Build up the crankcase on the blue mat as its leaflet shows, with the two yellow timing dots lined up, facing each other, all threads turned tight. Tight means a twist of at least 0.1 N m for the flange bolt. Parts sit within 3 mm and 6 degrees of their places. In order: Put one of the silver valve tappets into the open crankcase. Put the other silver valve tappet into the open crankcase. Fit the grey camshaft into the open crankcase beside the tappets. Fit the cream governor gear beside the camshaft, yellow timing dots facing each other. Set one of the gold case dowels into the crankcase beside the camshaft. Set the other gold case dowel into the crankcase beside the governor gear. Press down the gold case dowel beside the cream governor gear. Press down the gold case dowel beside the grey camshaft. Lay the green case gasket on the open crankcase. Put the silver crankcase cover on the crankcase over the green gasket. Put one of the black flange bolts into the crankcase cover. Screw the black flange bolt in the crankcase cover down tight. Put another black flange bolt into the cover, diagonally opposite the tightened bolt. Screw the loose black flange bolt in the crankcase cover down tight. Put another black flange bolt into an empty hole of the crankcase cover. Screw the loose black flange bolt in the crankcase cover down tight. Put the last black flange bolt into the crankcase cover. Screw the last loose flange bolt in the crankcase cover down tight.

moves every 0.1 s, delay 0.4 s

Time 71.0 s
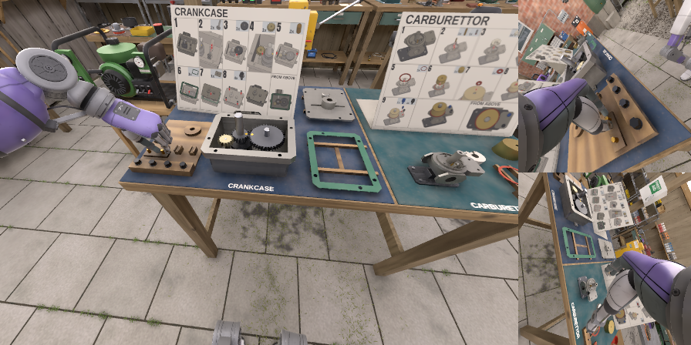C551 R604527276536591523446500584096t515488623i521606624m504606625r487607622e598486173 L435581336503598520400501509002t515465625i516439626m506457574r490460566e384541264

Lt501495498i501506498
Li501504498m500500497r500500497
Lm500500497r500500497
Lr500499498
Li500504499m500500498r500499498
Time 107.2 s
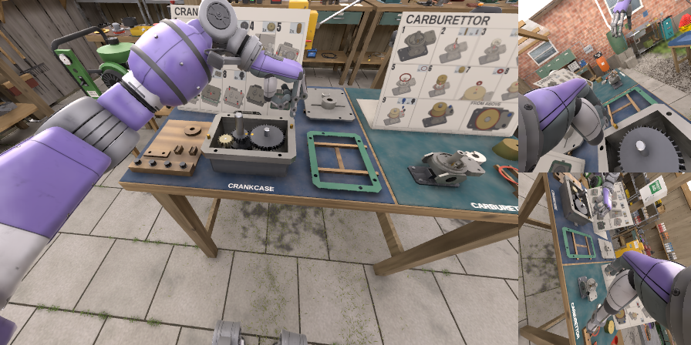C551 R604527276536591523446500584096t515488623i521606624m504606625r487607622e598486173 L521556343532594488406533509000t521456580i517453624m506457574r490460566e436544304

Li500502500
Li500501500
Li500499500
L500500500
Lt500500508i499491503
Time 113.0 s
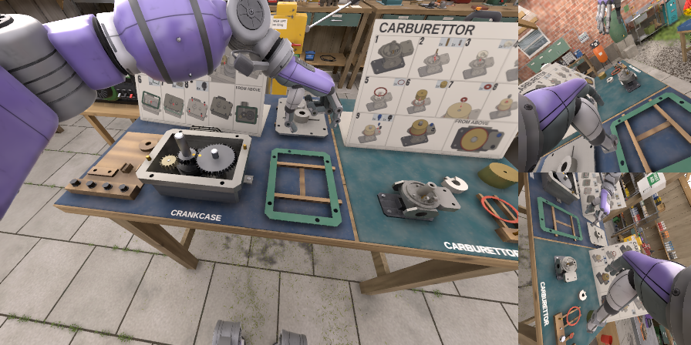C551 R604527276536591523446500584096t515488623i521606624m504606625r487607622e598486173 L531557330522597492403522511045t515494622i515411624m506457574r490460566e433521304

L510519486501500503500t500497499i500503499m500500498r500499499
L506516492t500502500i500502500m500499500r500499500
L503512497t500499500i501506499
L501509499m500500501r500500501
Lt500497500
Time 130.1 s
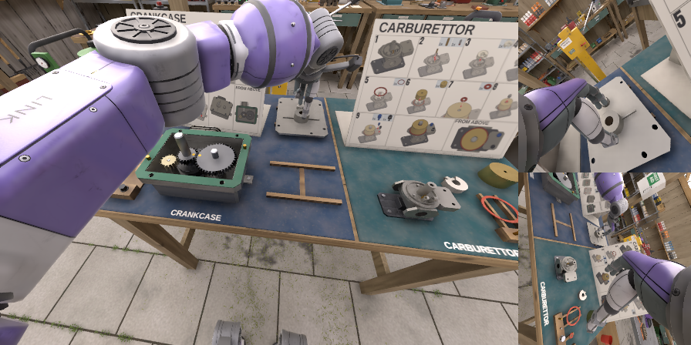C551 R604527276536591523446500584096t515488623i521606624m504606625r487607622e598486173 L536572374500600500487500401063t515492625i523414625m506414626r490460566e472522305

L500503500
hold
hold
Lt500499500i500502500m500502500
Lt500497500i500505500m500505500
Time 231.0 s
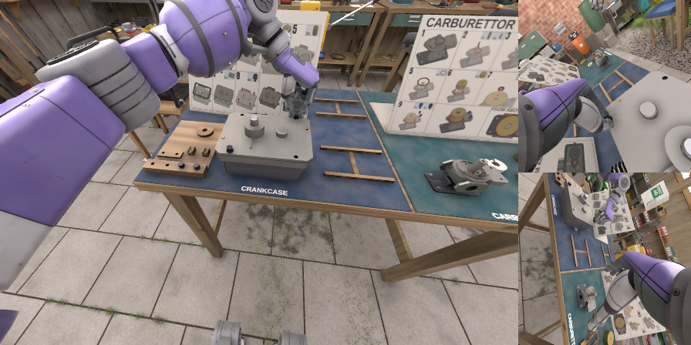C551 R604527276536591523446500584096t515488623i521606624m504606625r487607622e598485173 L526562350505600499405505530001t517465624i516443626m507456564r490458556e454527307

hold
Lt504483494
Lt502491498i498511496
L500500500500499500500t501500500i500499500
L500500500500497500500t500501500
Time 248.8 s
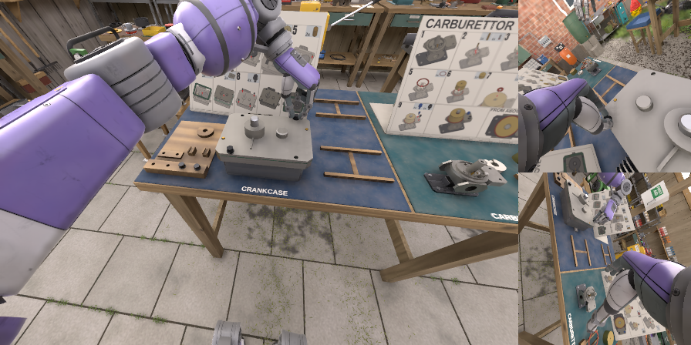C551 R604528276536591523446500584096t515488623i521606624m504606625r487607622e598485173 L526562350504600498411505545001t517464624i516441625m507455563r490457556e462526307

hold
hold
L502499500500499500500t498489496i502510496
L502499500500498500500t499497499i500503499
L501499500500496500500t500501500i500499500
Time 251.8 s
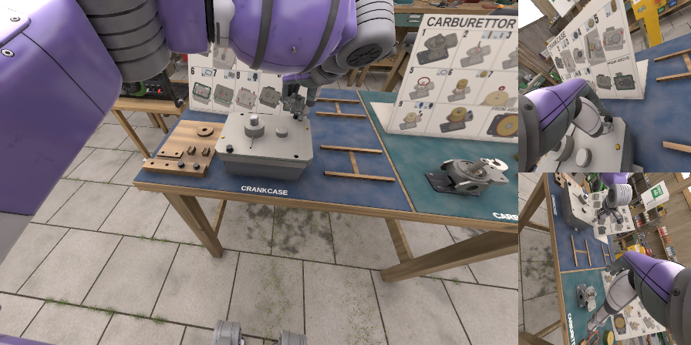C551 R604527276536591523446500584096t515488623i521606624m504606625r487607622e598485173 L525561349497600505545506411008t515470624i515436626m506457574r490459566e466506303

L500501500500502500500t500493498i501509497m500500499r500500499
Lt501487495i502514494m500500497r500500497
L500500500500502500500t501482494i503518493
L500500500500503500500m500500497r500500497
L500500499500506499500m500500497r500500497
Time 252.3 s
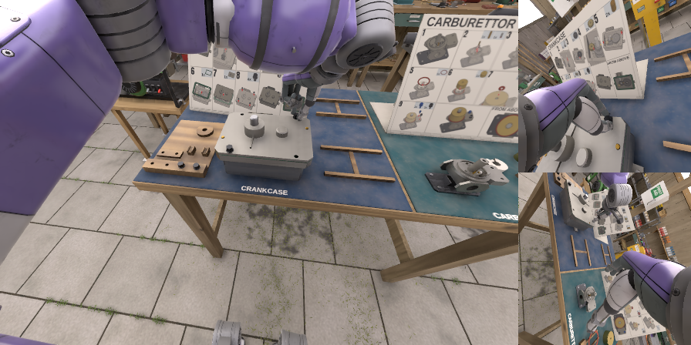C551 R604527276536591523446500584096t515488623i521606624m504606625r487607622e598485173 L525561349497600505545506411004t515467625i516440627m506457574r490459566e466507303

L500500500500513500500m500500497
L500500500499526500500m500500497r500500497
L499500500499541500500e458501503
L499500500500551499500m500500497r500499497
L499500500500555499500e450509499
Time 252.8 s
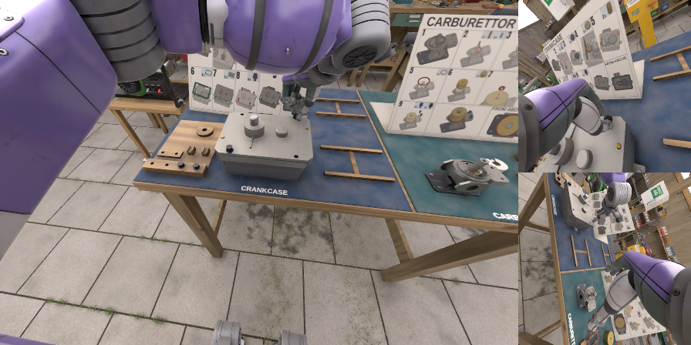C551 R604527276536591523446500584096t515488623i521606624m504606625r487607622e598485173 L525562349497600505541506409002t515466624i516441625m506457571r490459562e464506304

L499500500500554500500
L500500500500549500500m500500497r500499498
L500500501499545499500
L500500501499544499500
L500499501500543499500m500499498r499499499
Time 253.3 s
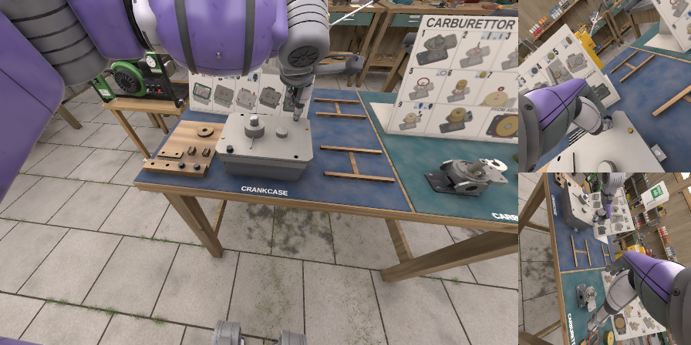C551 R604527276535591523446500584096t515488623i521606624m504606625r487607622e598486173 L526562349501600505467505406000t516464624i516442625m506456567r490459558e443509305

L500500501500543499500
L500500501500547500500
L500500501500548500500
L500500500500539500500
L500500500500527500500
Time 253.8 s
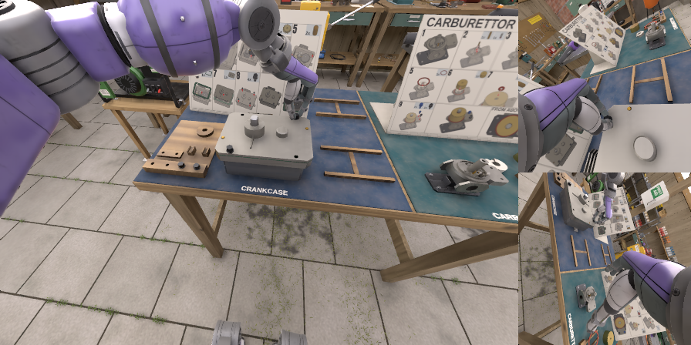C551 R604527276536591523446500584096t515488623i521606624m504606625r487607622e598485173 L525562349504600502408504461001t517465624i516442625m506456564r490457556e436519305

L500499500501520500500
L500499500501519501500
L501500500500519501500t498485494
L501500500500517501500
L500499499500510500500
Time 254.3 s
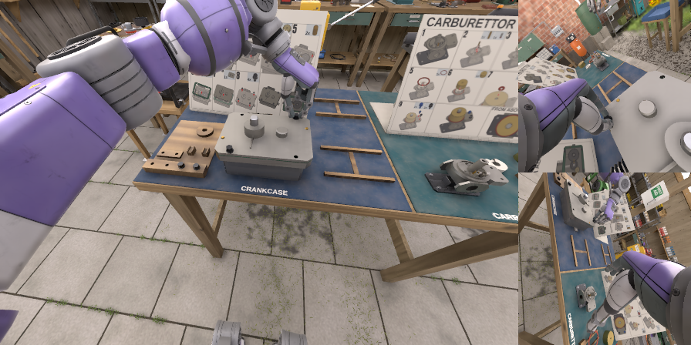C551 R604527276536591523446500584096t515488623i521606624m504606625r487607622e597485173 L525562349505600498404506528001t517465624i516442625m506455563r489457555e454526307

hold
hold
hold
hold
hold
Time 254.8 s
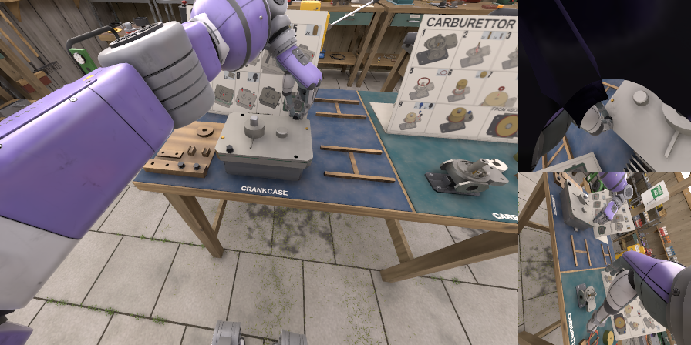C551 R604527276536591523446500584096t515488623i521606624m504606625r487607622e597485173 L526562349505600496419506558001t516465624i516443625m506455563r489457555e473522304

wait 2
L500498501500499500500t499488496i502511496
L500498501500498500500t500497499i501503499
L500498500501496500500t500501500i500499500
L500498500500493500500t500502500
L499499500500486500500t500502500i499498500
L500500500500478500500t500502500i499498500e454504507
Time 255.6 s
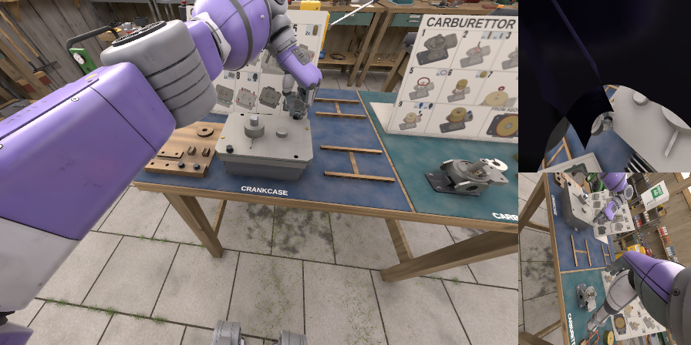C551 R604527276536591523446500584096t515488623i521606624m504606625r487607622e598485173 L526562349504600496418505557001t516465624i516442625m506455563r489457555e474522304

L499500500500468500500t500503500i499497500
L499500499500461500500t500501500
L499500499500457499500t500501500i500498500m500500501r500501501
L500500499500456499500m500501505r500501505
L500500499500455499500i500499500m500501504r501503506e472477493
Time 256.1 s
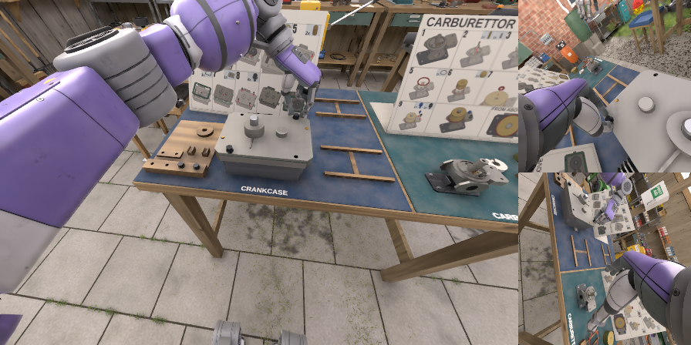C551 R604527276535591523446500584096t515488623i521606624m504606625r487607622e598485173 L526561350504600498406504534006t516468624i515439626m506455563r489457555e458524307

L500500499500456499500i500499500m500501507r501503507
L500500499500458499500m500500505r500501505
L501500499500456500500r500500504e508484499
L501499500500453500500m500499503
L501500500500449500500m500500502r500500502
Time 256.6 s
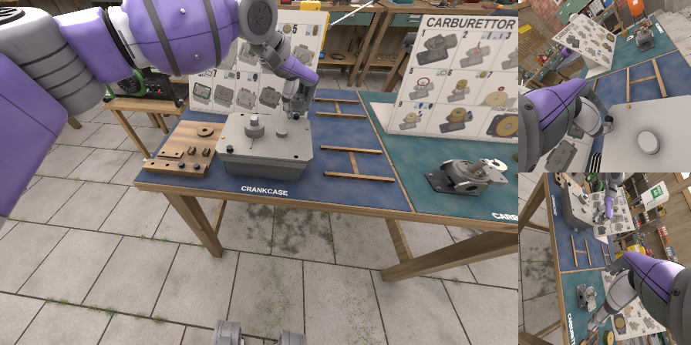C551 R604528276536591523446500584096t515488623i521606624m504606625r487607622e598486173 L525562350504600502409504458008t516470624i515436626m506456567r490459560e436520305

L501499500501447500500m500500502e541484501
L501500500501445500500m500500502
L501500500500444500500
L501501500500450501500e553501496
L500501499500470501500
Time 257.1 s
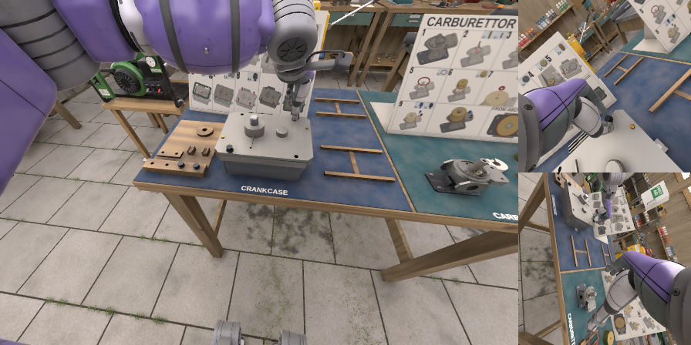C551 R604527276536591523446500584096t515488623i521606624m504606625r487607622e598485173 L525561349501600504472504404009t516470624i515436626m507456572r490460566e442510305

hold
hold
hold
hold
hold
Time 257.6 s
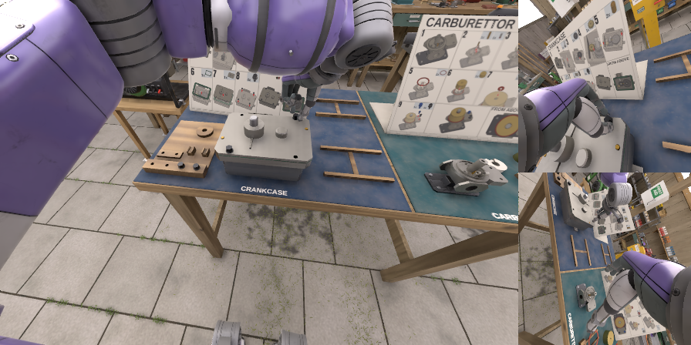C551 R604528276536591523446500584096t515488623i521606624m504606625r487607622e597485173 L525562349498600505546506411009t516470624i515436626m507456574r490460566e465508304

hold
L500501500
hold
hold
hold
Lt499497500i500505500
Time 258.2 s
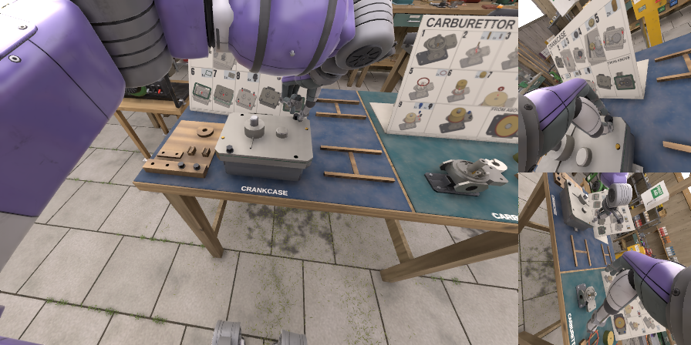C551 R604528276536591523446500584096t515488623i521606624m504606625r487607622e598485173 L525562349497600505546505411009t516470624i515436626m507456574r490460566e465508304

L501500501t499496500i500506500
L501500501500501500500
Lt500496500i501506500
L500500500500502500500t501495499i501507498r500500499
L500500500500502500500t501489496i502513495m500500497r500500497
L500500500500503500500t502483494i503518492
L500500499500504500500i503517493m500500497r500500497
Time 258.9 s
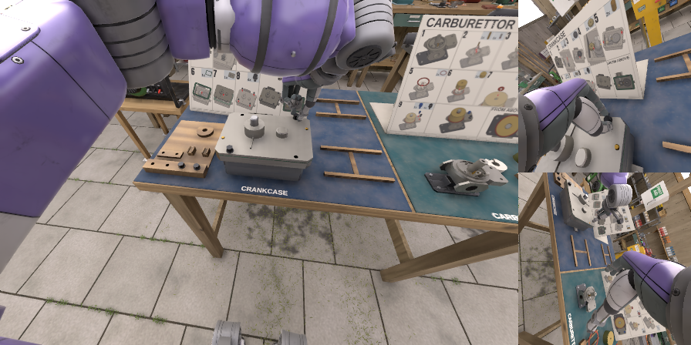C551 R604528276536591523446500584096t515488623i521606624m504606625r487607622e598485173 L526562349497600505545505411004t515467624i515440626m507456574r490460566e466508304

L500500499500511500500t502483494i503517493m500500497r500500497
L500500499500520500500m500500497
L500499500499534500500m500500497r500500497e465498502
L500500500499548500500
L499500500500555499500m500500497r500499497e449507500
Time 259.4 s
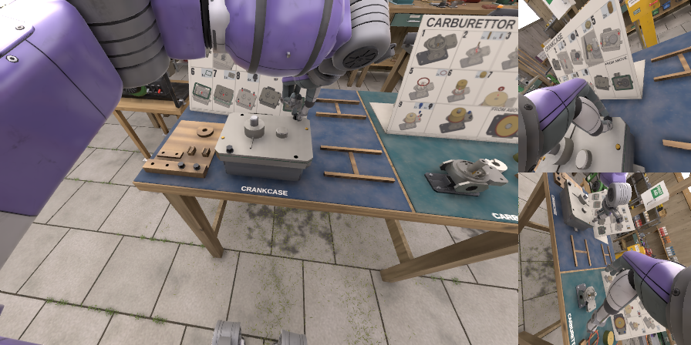C551 R604528276536591523446500584096t515488623i521606624m504606625r487607622e598485173 L525562349498600505541505409002t515466624i516442625m507456571r490460563e464508304

L499499500500556499500
L499499500500552499500
L500499501500547499500m500500497r500499498
L500499501499544500500
L500499501499543500500
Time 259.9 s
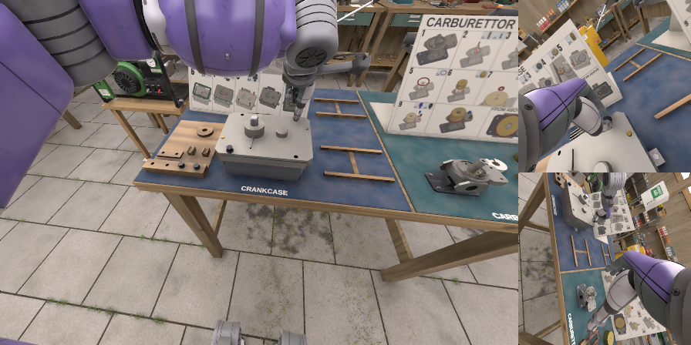C551 R604527276535591523446500584096t515488623i521606624m504606625r487607622e598486173 L526562349501600505475505403001t514465624i516442625m507456567r490459559e445509305

L500499501500544499500
L500499501500547499500
L500500501500548500500
L501500501499541500500
L501499500499529500500
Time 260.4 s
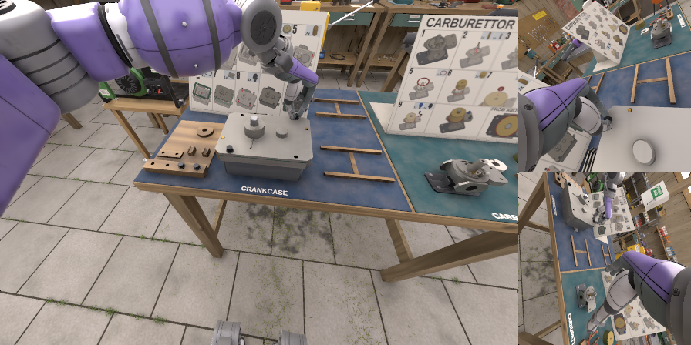C551 R604528276536591523446500584096t515488623i521606624m504606625r487607622e598485173 L526562349503600502410504457001t515466624i516442625m507456564r490458556e436519305

L500499500500521500500
L500499500500518501500
L500499500500518501500
L500500500500518501500
L500499499500515501500
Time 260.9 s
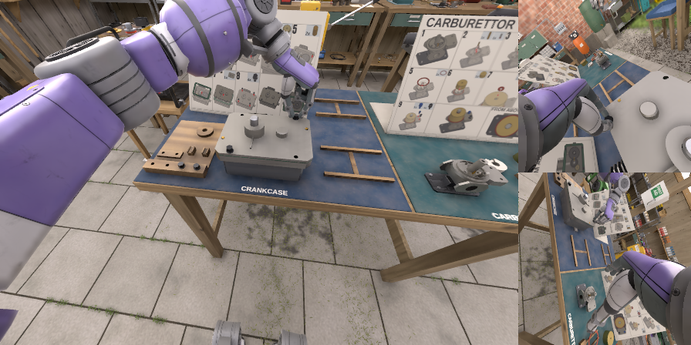C551 R604528276536591523446500584096t515488623i521606624m504606625r487607622e598485173 L526562350505600498404506528001t516466624i516443625m507456563r490458556e453526307

L500499499
hold
hold
hold
hold
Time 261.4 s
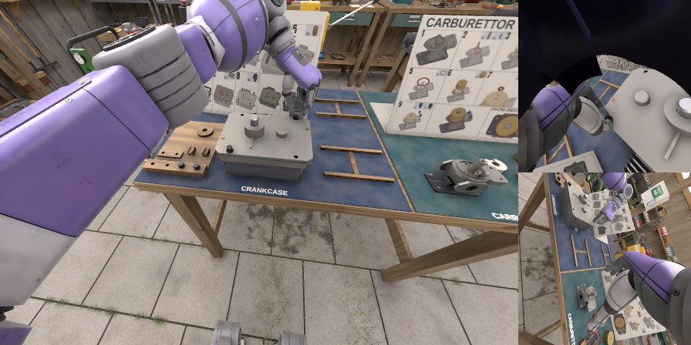C551 R604528276536591523446500584096t515488623i521606624m504606625r487607622e598485173 L526562350505600497418506557001t516465624i516443625m507456563r490458556e473523304

hold
L500498500
hold
hold
L500498500500499500500t500487496i502513496m500499499r500499500
L500498500500498500500t500495499i501505499m500500499
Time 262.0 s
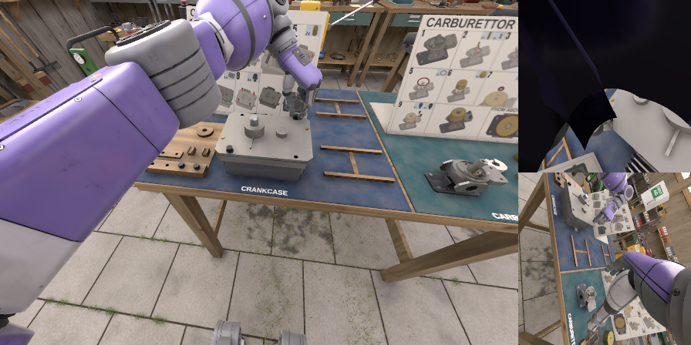C551 R604528276536591523446500584096t515488623i521606624m504606625r487607622e598485173 L526562350504600497419505558001t516465624i516443625m507456563r490458556e475522304

L499498500500496500500t500501500i500499500m500501500r500501500
L499498500500493500500t500501500m500501501r500501500
L499499500500486500500t500502499i500498499
L500500500500478500500t500502500e451506506
L499500500500468499500t500503500i499497500
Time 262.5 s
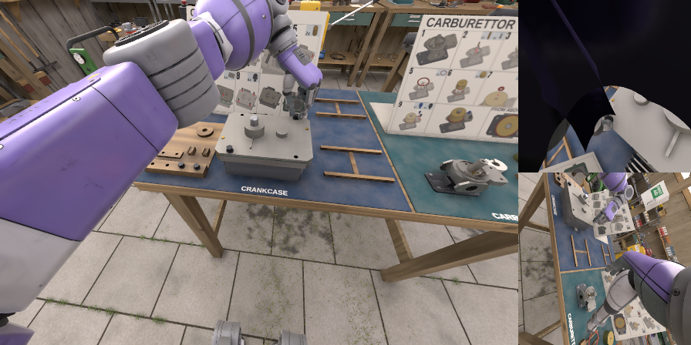C551 R604528276536591523446500584096t515488623i521606624m504606625r487607622e598485173 L526562350504600497418505557002t516466624i516442626m507455563r490457556e474522304

L499500499500460499500t500501500
L499500499500454499500t500501500i499497500m500500502r500501504
L500500499500454499500i500498500m500501507r500501505
L500500499500455499500r500501507e474478494
L501500498500456499500t500501500m499500504r500501506
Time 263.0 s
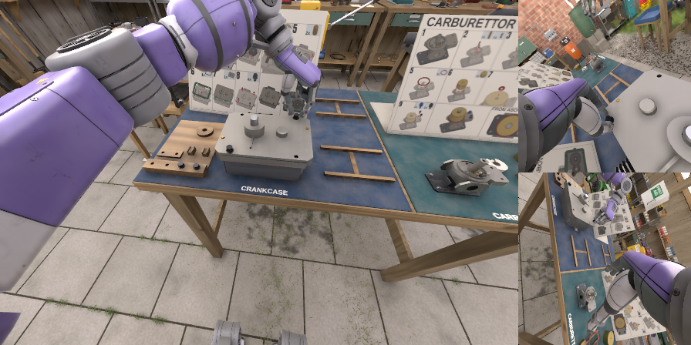C551 R604527276535591523446500584096t515488623i521606624m504606625r487607622e598485173 L526561350504600499404504528006t516469624i516440625m507456564r490458556e453525307

L501500499500456500500m499500502e499482498
L501500499500453500500m500500502r500500503
L501500500500449500500m500500502
L501500500500447499500m500500502
L501500500500448500500m500500502
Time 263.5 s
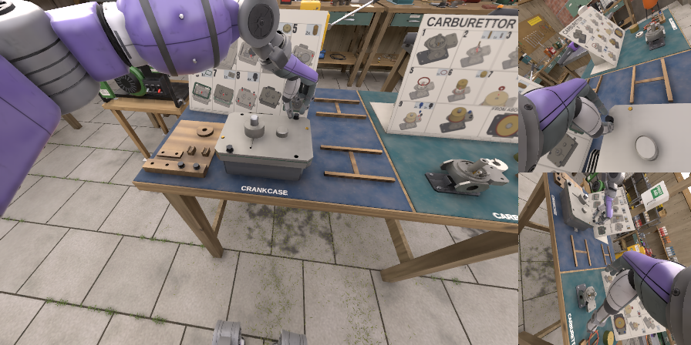C551 R604527276536591523446500584096t515488623i521606624m504606625r487607622e598485173 L525561350504600503415505448008t516470624i515436625m507457570r490460563e435517305

L500500501500447501500
L500500500501450501500m500499502e551495498
L500501499501468501500
hold
hold
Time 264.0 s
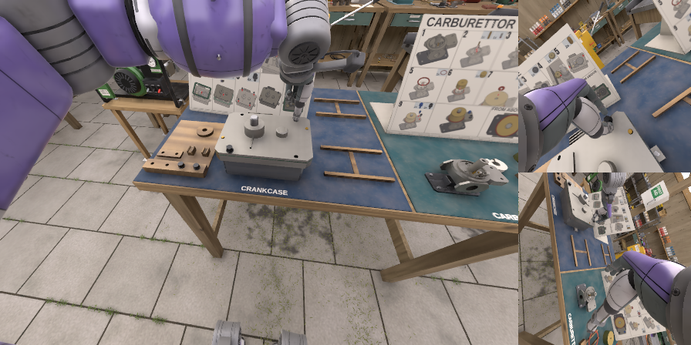C551 R604527276536591523446500584096t515488623i521606624m504606625r487607622e598485173 L526561349501600504487505401008t516470624i516436625m506457573r490460566e448511306

L500500500499500500500
hold
Lt500499500i500501500
L500501499t499497500i500504500
L500501499500501500500
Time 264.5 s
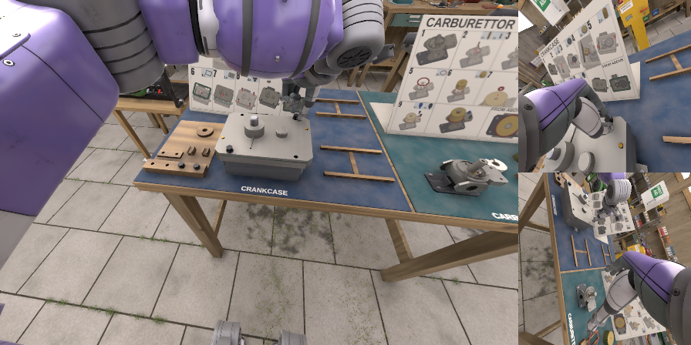C551 R604528276536591523446500584096t515488623i521606624m504606625r487607622e598485173 L525561349498600505535506406009t516470624i516436625m506456574r490460566e462510305

L500501500t499497500i500504500
L500501501500501500500t500497500i500504500
L500500500500501500500i500499500
L500500500500502500500t500501500i500501500
L500500500500503500500t501495499i501507498m500500499r500500499
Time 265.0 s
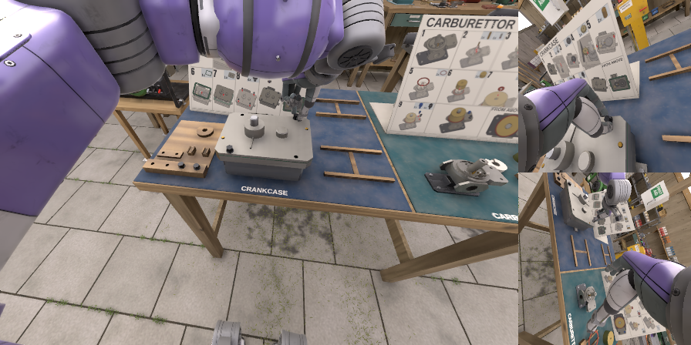C551 R604527276536591523446500584096t515488623i521606624m504606625r487607622e598485173 L526562349498600505534505406005t515468624i516439625m506456574r490460566e462510305

L500500500500504500500t501488496i502514495m500500497r500500497
L500500500500511500500t502484495i503517494
L500500500500520500500m500500497r500500497
L500500500500533500500t502485495m500500497r500500497e467501501
L500500500499546500500m500500497
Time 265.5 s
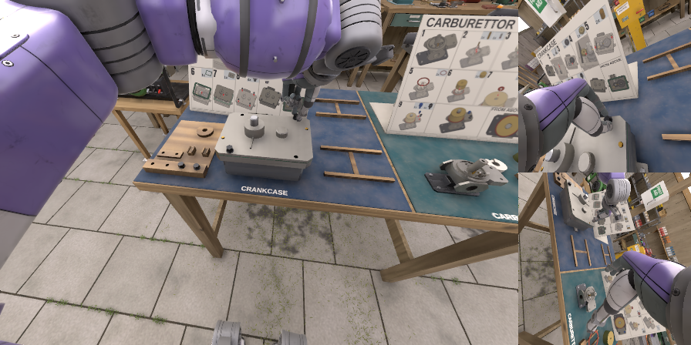C551 R604527276536591523446500584096t515488623i521606624m504606625r487607622e598485173 L526562349498600505532505405004t515467624i516440626m506456575r490460566e461511305

L500500500499552500500m500500497r500500497e454509498
L500500500499552499500m500500497r500499497
L500500500500550499500
L500500500500547499500m500500497r500499497
L500500501500545499500
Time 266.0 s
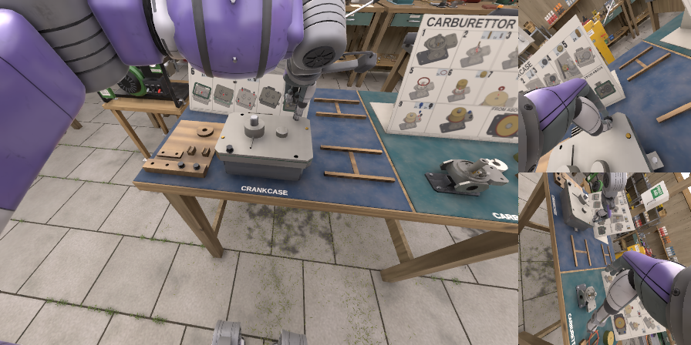C551 R604527276535591523446500584096t515488623i521606624m504606625r487607622e598485173 L526562349500600505484505401001t515465624i516442625m507456570r490460561e447511306

L501500501500545500500m500500497r500499498
L501500501500546500500
L500500500500548500500
L500500500500547500500t499485494m500499498r500499499
L501500500500537500500
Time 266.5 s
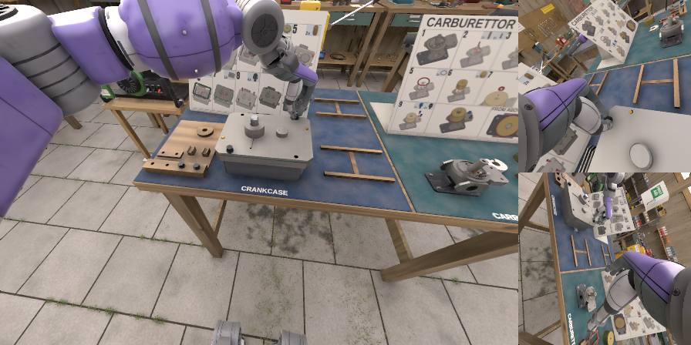C551 R604527276536591523446500584096t515488623i521606624m504606625r487607622e598485173 L526562349504600502414504450001t516465624i516443625m507456566r490458557e435520305

L501500500500524500500
L500500500501519501500
L500500500501517501500
L501499500500517501500
L501499500500516501500
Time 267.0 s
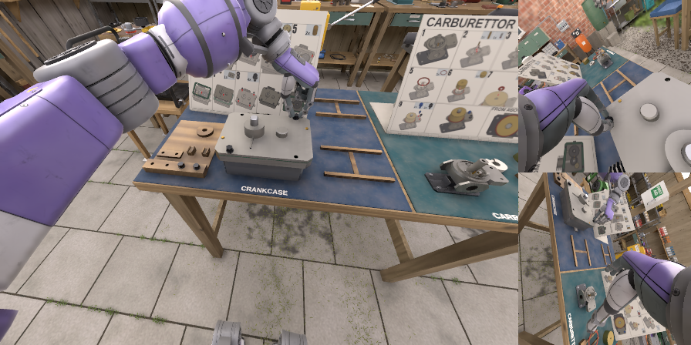C551 R604527276536591523446500584096t515488623i521606624m504606625r487607622e598485173 L526562350505600498403505526001t517466624i516443625m507455563r490457555e452527307

L500499499501511501500
L500499499501505501500
hold
Lt498484495
Lt498487496i502512495
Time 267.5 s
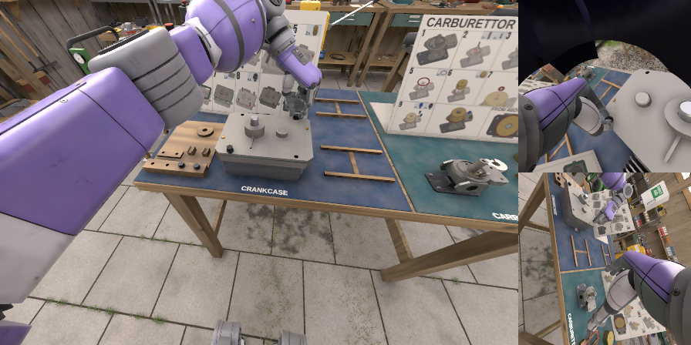C551 R604527276536591523446500584096t515488623i521606624m504606625r487607622e598485173 L526562350505600496416507555001t517465623i516443625m507455562r490457555e471523305

L500499500500499501500t500495499i501505499
L500499500500498501500t501500500i500499500
L500499501500496500500t501501500i500499500
L500499500500493500500t500502500i499498500
L500499500500487500500t500502500i500498500
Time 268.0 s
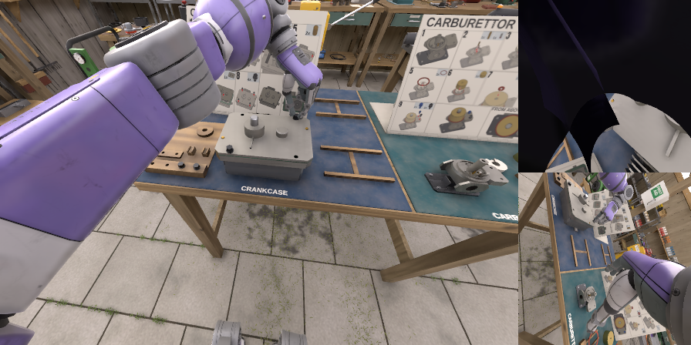C551 R604527276536591523446500584096t515488623i521606624m504606625r487607622e598485173 L526562349505600497419506558002t516466624i516443625m507455562r490457555e475522304

L499500500500480500500i500498500e455508507
L499501500500469500500
L499500499500461500500i499497500m500500502r500501503
L499500499500457499500t499500500i499497500m500503504r500501505
L500500499500455499500t499501500m500501507r500501505e458488494
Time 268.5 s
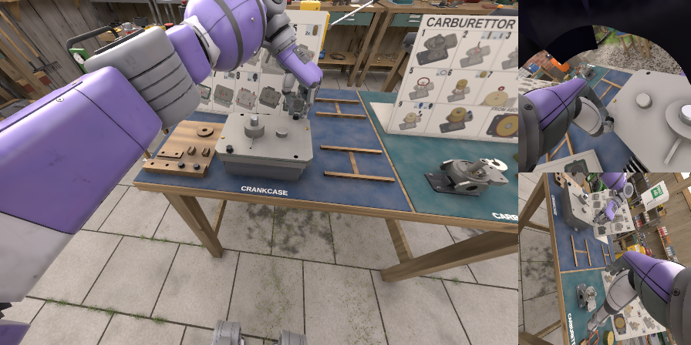C551 R604527276535591523446500584096t515488623i521606624m504606625r487607622e598485173 L526561350504600497413505549006t517469624i516441625m507455562r490457555e465525306

L500499499500455499500m500501504r500501505
L500499499500456499500t499501500i500499500m500500503r500501505
L501500499500455500500m499499504r500501505e497486498
L501500499500453500500r500501503
L501500500500451500500m500499504r500501502
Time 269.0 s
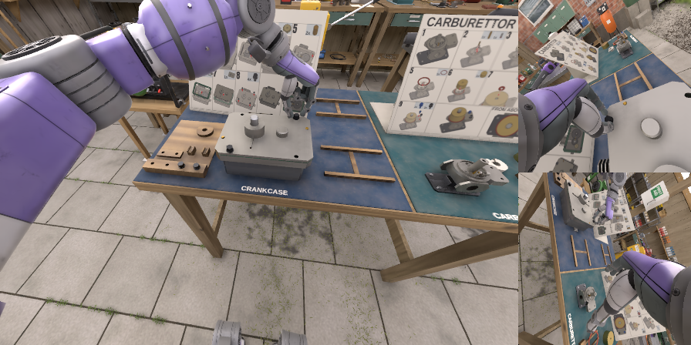C551 R604527276536591523446500584096t515488623i521606624m504606625r487607622e598485173 L526561350504600501402504481007t516469624i515437625m507457566r490458560e439524306

L501500500500449500500m500500502
L501500500501447500500m500500502
L501500500501446500500
L501500500500447500500m500500501e554492498
L501501500500447501500e558493494
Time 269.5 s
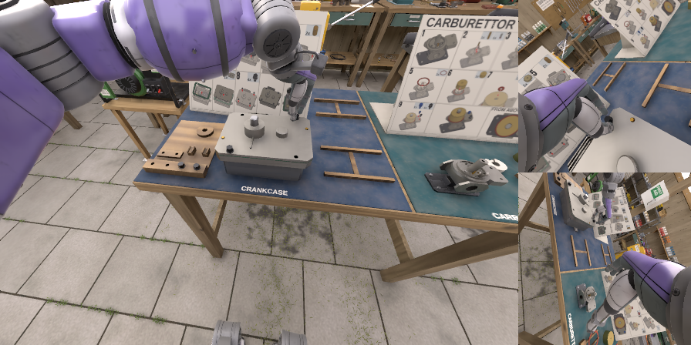C551 R604527276536591523446500584096t515488623i521606624m504606625r487607622e598485173 L525562349502600504447504415009t515470624i516436625m506456572r490460566e439516305

L500500500500447501500
L500500498499462501500
L500501498499483501500
hold
hold
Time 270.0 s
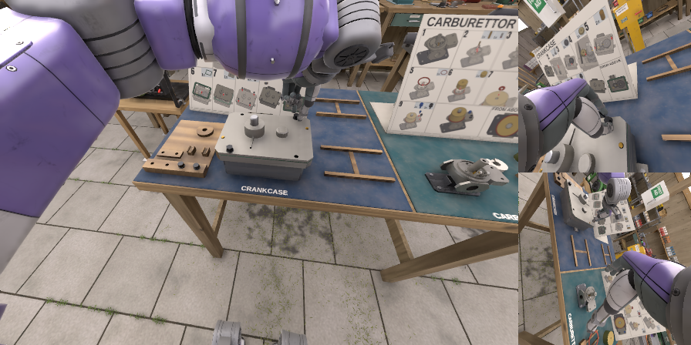C551 R604527276536591523446500584096t515488623i521606624m504606625r487607622e598485173 L526561350498600505540505408009t515470624i516436625m506456574r490460566e463512305

hold
hold
L501501500
hold
hold
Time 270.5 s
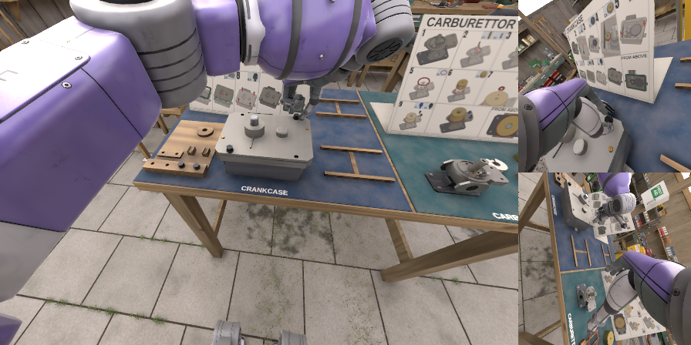C551 R604527276536591523446500584096t515488623i521606624m504606625r487607622e598485173 L526561349496600504568505427009t515470624i516436625m506456574r490460566e474514303

Li500501500
L500501500t500496500i500505500
L500501500500501500500
Li500505500
L499500500500502500500t500496500i500501500
L500500500500502500500
L500499500500503500500t499501500i500502499
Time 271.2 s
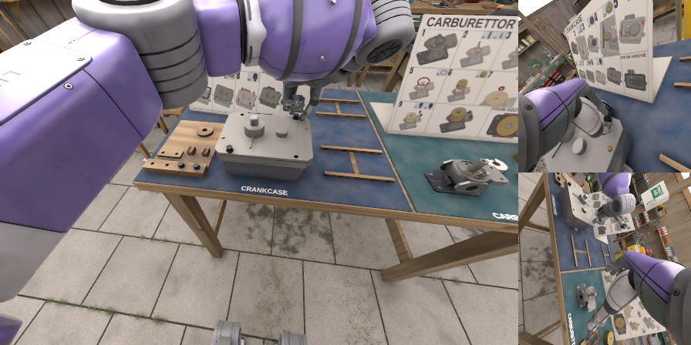C551 R604527276536591523446500584096t515488623i521606624m504606625r487607622e598485173 L526562349496600504568505427006t515469624i516438626m506456574r490460566e474514303

L500500500500504500500t500496498i501509497m500500499r500500499
L499500500500510500500t501489496i503515495m500500497r500500497e488495502
L500500500500520500500t501484494i503518493
L500499500500536500500i503517494m500500497r500500497
L500500500499551499500m500500497r500500497e447497506
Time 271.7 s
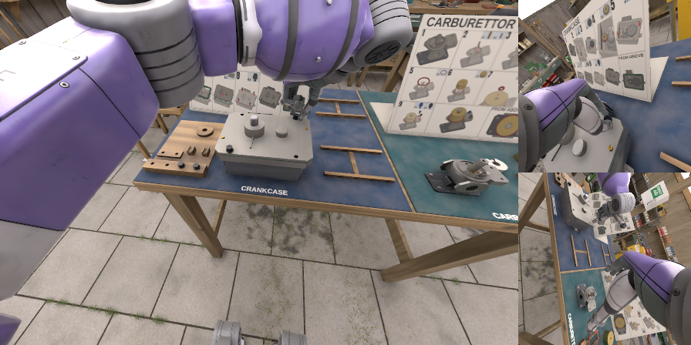C551 R604527276536591523446500584096t515488623i521606624m504606625r487607622e598485173 L526562349496600504565505424003t515466624i515440626m506456574r490460566e473514303

L499500500499558499500m500500497
L499499500500557500500t503484495m500500497r500500497
L500500500500556500500m500500497r500499497e454511499
Re500500500 L500500500499553499500e465507496
L500500500499549499500m500500497r500499497
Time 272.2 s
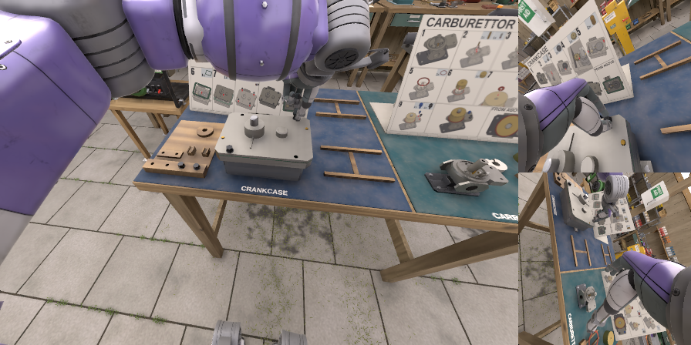C551 R604528276535591523446500584096t515488623i521606624m504606625r487607622e598486173 L526562350498600505519505402001t515465624i516443625m506456570r490460562e457512306

L500500501499546499500
L500499501500541499500
L500499501501527499500t498490497i502511496m500499497r500499499
Lt498488496i502511496
Lt497486495i502512495r500498499
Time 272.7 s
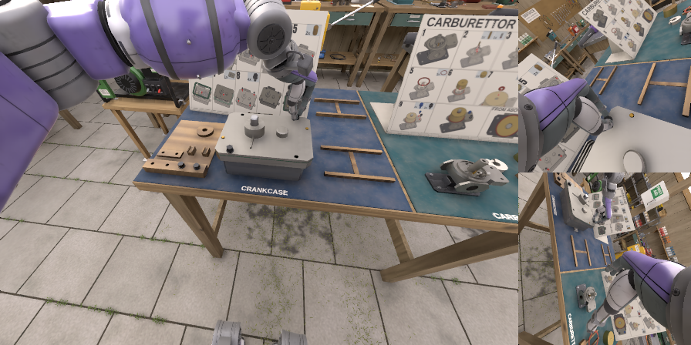C551 R604527276536591523446500584096t515488623i521606624m504606625r487607622e598486173 L526562349503600503423504436001t517465624i516442625m507456566r490459557e436517305

Lt497484494i502513495
Lt498488496i501510496
L499500502500499501500t499496499i500503499r500501500
L499499502500498501500t500501500i500499500
L499499502500496501500t500502500i500499500e501493500
L499499502500492501500t500502500i500498500
L499500501500486500500t499502500i500498500
